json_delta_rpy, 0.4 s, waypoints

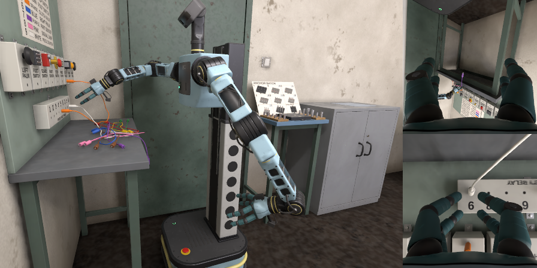R 598 -318 976, 84 -1 -55, 1 100 0, 25, tips 19 -21 131, 19 21 130, -19 21 131, -19 -21 131. L 3 365 605, 64 -67 -39, 68 72 -12, 112, tips 19 66 131, 19 -66 131, -19 -66 131, -19 66 131. Base. Camera 420 1070 1101, -34 -91 -24, -94 34 2

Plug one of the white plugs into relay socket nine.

{"right": {"position": {"x": -42.4, "y": 2.3, "z": 30.4}, "rotation": {"roll": 0.2, "pitch": 10.4, "yaw": -0.1}, "thumb": {"thumb_x": 0.0, "thumb_y": 0.4, "thumb_z": -0.6}, "index": {"index_x": 0.0, "index_y": 0.1, "index_z": -0.1}, "middle": {"middle_x": 0.0, "middle_y": -0.4, "middle_z": 0.1}, "ring": {"ring_x": 0.0, "ring_y": -0.5, "ring_z": 0.0}}, "left": {"position": {"x": -0.3, "y": 0.0, "z": 0.0}, "thumb": {"thumb_x": 0.0, "thumb_y": 0.1, "thumb_z": 0.0}, "ring": {"ring_x": 0.0, "ring_y": 0.1, "ring_z": 0.0}}, "base": {"forward": 0.1, "left": 0.0, "turn_left": 0.0}}
